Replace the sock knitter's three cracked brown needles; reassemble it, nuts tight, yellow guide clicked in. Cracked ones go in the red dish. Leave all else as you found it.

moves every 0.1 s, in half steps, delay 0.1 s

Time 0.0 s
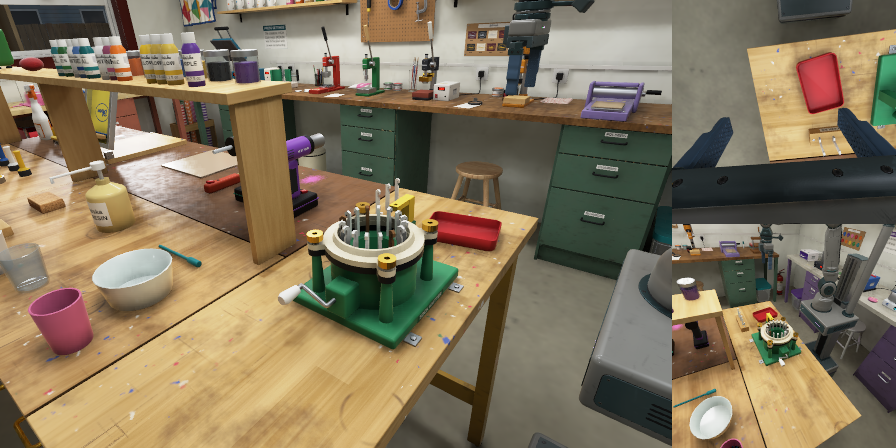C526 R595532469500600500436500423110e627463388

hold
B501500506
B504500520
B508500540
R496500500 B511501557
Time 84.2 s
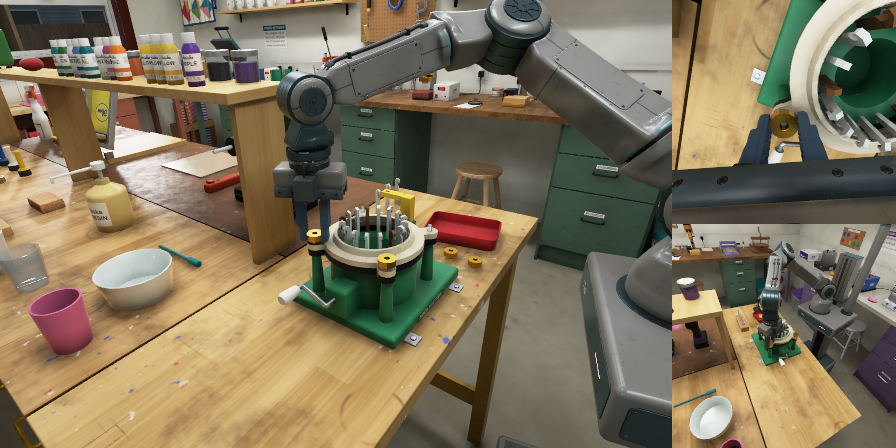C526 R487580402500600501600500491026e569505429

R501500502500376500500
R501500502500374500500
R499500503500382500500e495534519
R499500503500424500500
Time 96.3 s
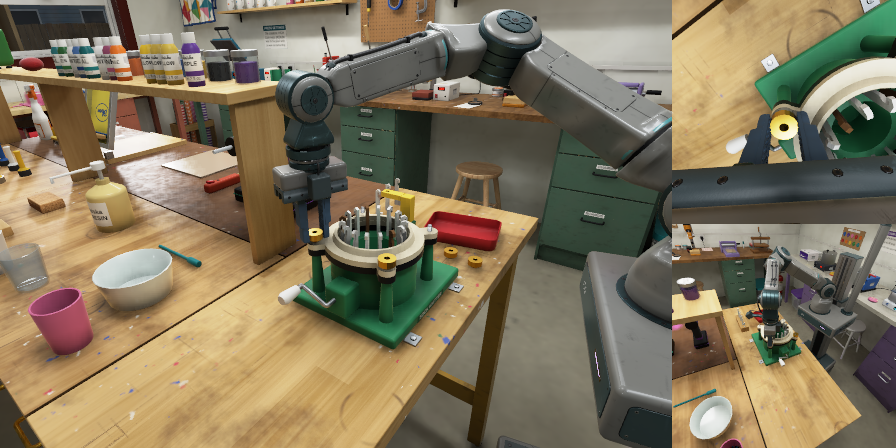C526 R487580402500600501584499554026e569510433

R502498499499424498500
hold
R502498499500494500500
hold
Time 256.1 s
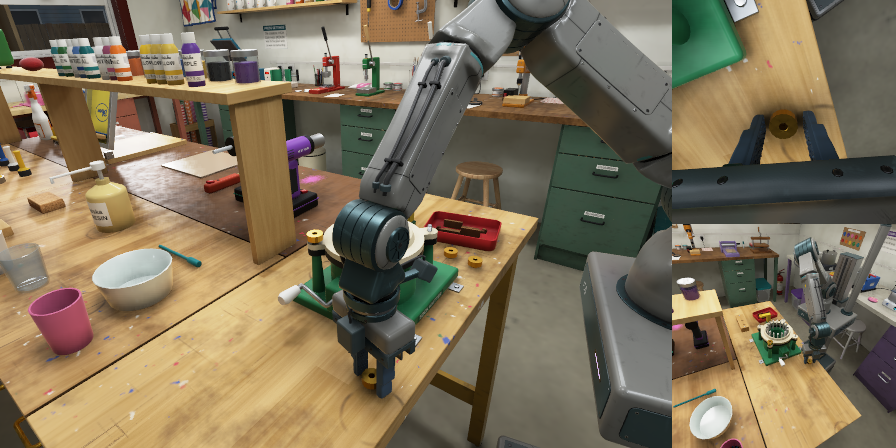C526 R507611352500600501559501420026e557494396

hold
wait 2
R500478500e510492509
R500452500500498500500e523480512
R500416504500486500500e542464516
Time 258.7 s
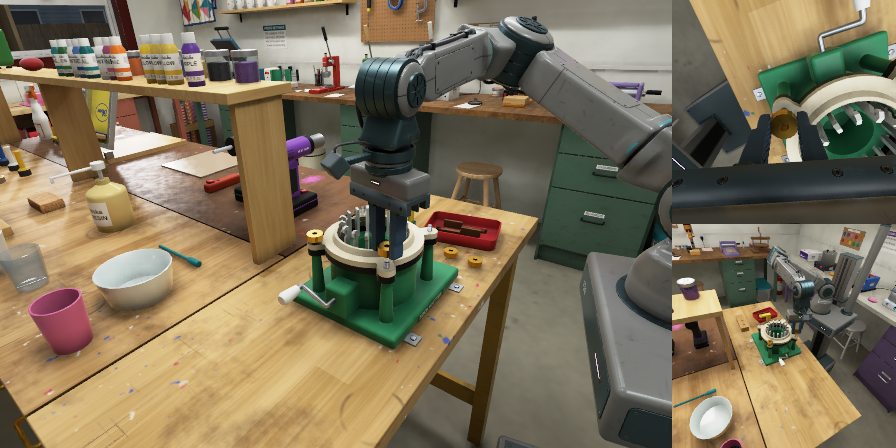C526 R515576380500600501437500578026e578513442

hold
hold
R500504500
R499506498
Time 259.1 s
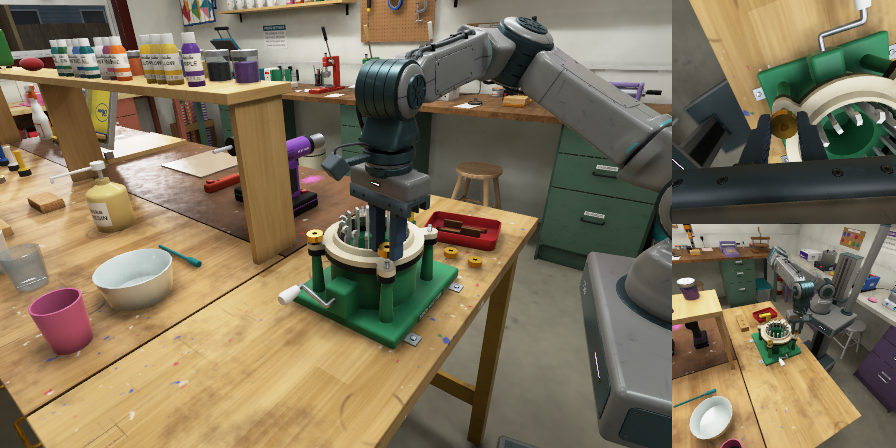C526 R515576380500600501437499578026e578513442

R499510498
R500510500
R500512500
R500512500
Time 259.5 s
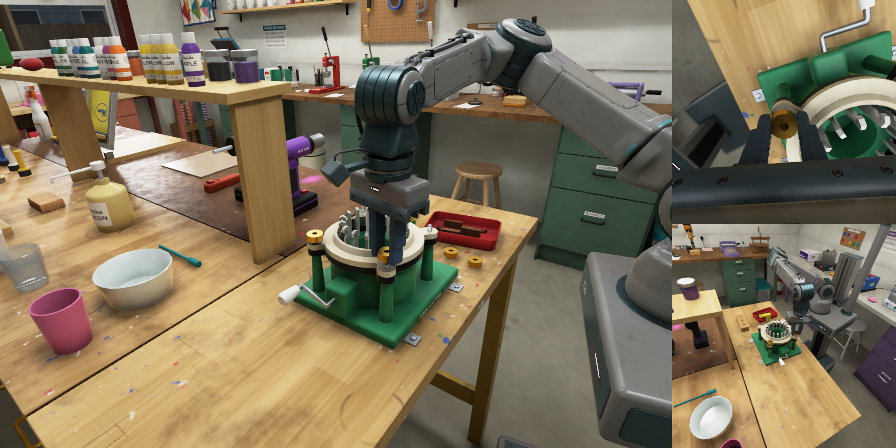C526 R515578380500600501437499578026e578513442

hold
hold
hold
R500500500500548500500
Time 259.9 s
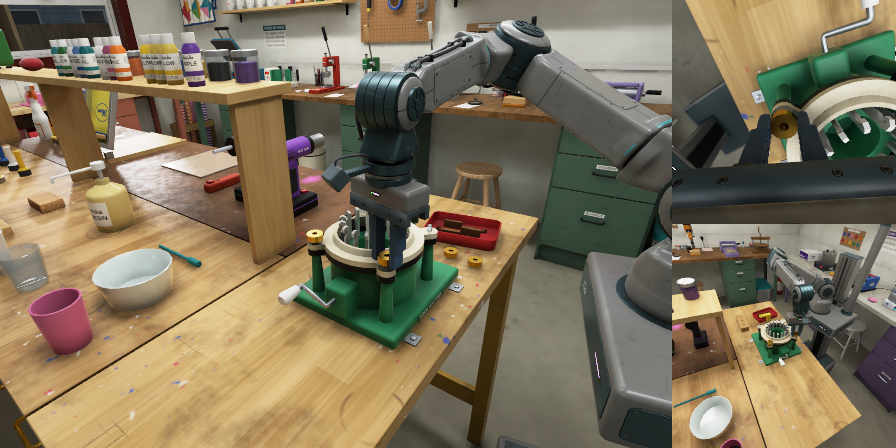C526 R515579380500600501437500578026e577514442

R500502500500596500500e511464484
R500502500500622500500
R500502500500624500500
R500502500500624500500e514446468
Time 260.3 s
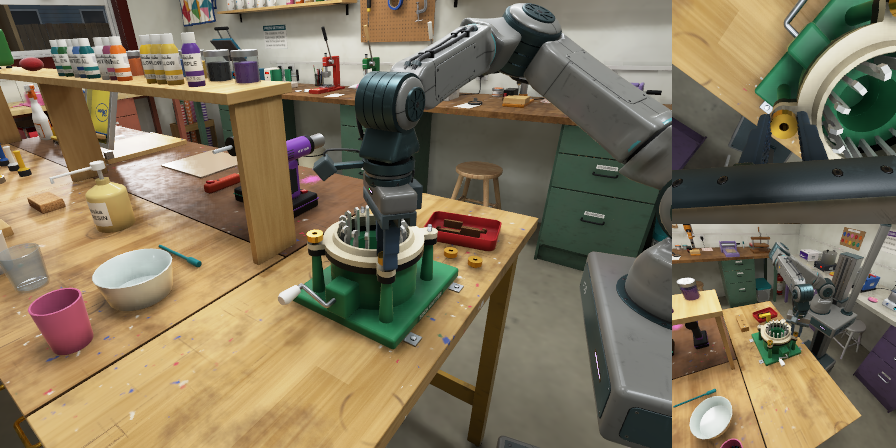C526 R515579380500600501484499599026e579508439

R500502500500624500500
R500502500500624500500
R500502500500624500500e515450459
R500502500500624500500
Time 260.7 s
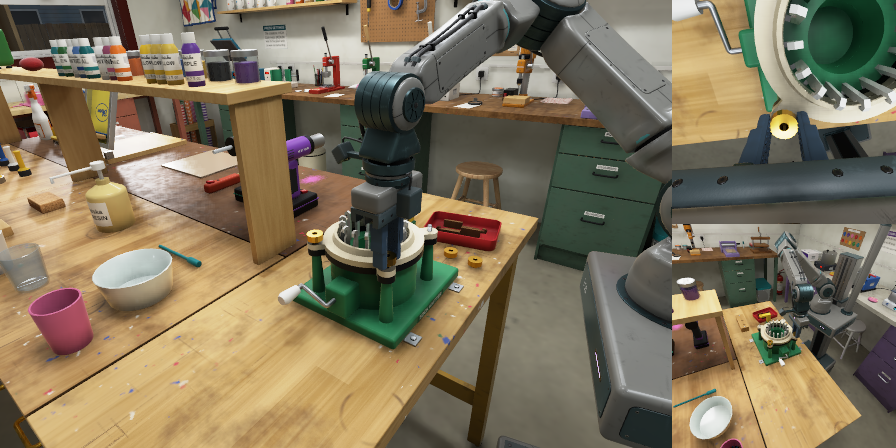C526 R515579380500600501573500568026e582496432

R501502502500624500500
R500502500500624500500e511454449
R500502500500624500500
R500502500500624500500
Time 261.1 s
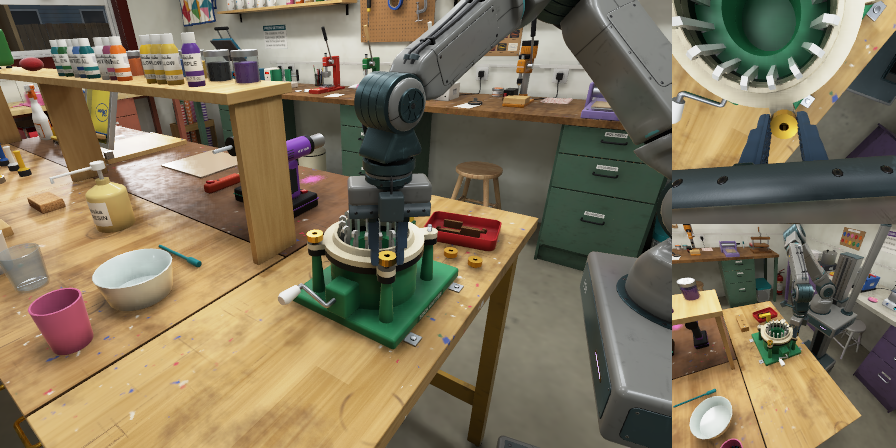C526 R515579380500600501599500489026e585487422

R500502500500624500500e506464445
R500502500500624500500
R500502500500624500500
R500502500500624500500e503476451
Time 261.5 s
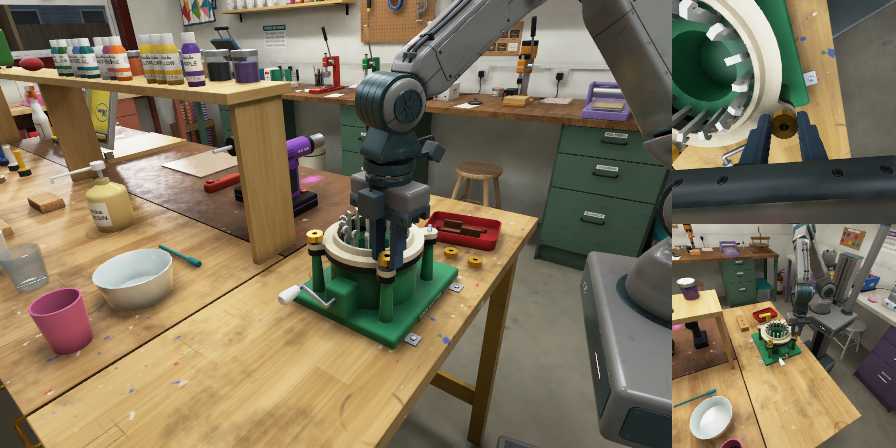C526 R515579380500600500556501417026e586479411

R500502500500624500500
R500502500500624500500
R500502500500624500500
R500502500500624500500e499490463
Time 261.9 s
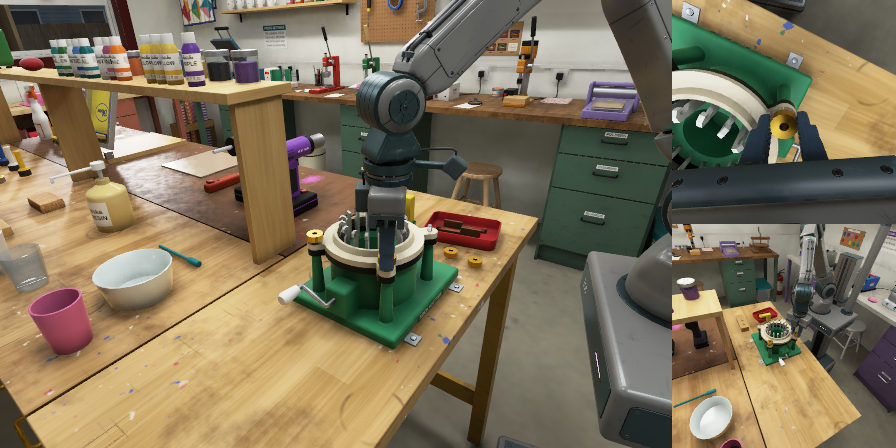C526 R515579380500600501473500404026e587474401

R500502500500624500500
R500502500500624500500
R500502500500624500500
R500502500500624500500
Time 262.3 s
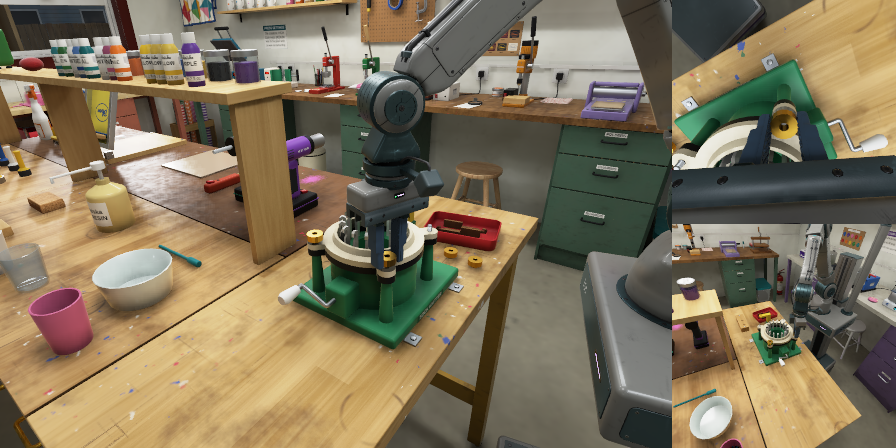C526 R515579380500600500409500458026e587472393

R500502500500624500500e497496477
R500502500500624500500
R500502500500624500500
R500502500500624500500
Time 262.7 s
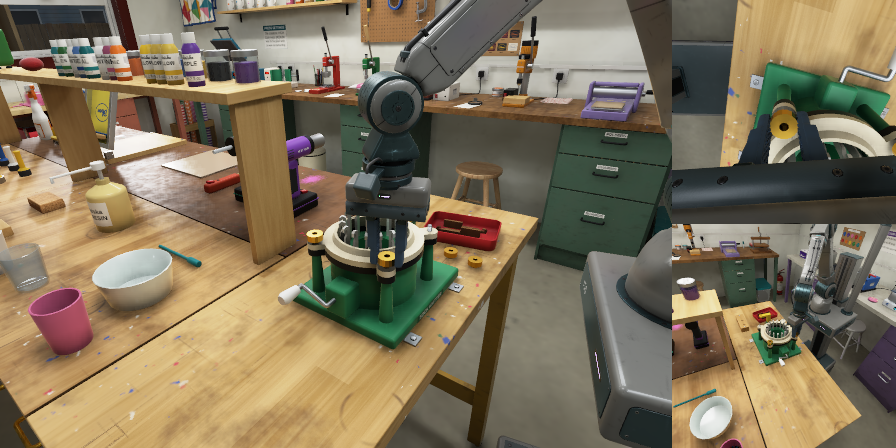C526 R515579380500600500409499542026e587471388

R500502500500616500500
R500502500500576500500
hold
R500502500500506500500
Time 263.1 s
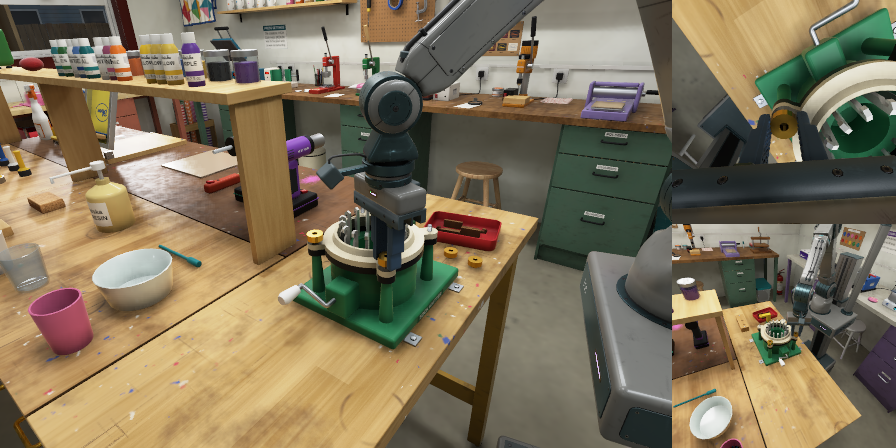C526 R515579380499600500454500589026e587470383

hold
hold
R500502500500498500510
hold
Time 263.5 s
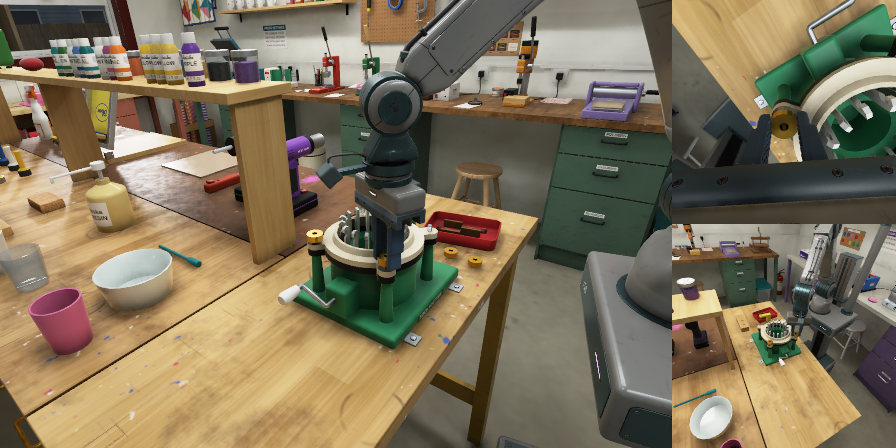C526 R515579380499600500455500589027e587470383

R500502500
hold
R500500500500472500500
R500500500500426500500e501504522
